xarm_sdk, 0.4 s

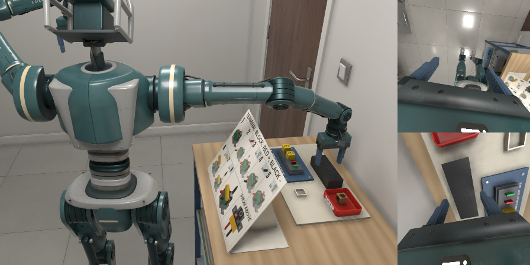R 145 -781 79, 0 0 -100, -15 99 0, 74. L 376 179 433, 0 0 -100, 0 -100 0, 110. Base. Camera -951 -313 887, 85 2 -53, 2 -100 0
right.set_servo_cartesian([145.5, -780.5, 79.5, 179.9, 0.2, -171.6])
right.set_gripper_position(571)
left.set_servo_cartesian([376.1, 179.0, 432.6, 180.0, -0.1, 0.0])
left.set_gripper_position(850)
base.move(0.0, 0.0, 0.0)

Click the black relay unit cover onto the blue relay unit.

right.set_servo_cartesian([145.8, -781.2, 36.3, 180.0, 0.2, -171.7])
left.set_servo_cartesian([376.4, 178.9, 432.8, 180.0, -0.1, 0.0])
base.move(0.1, 0.1, 0.0)
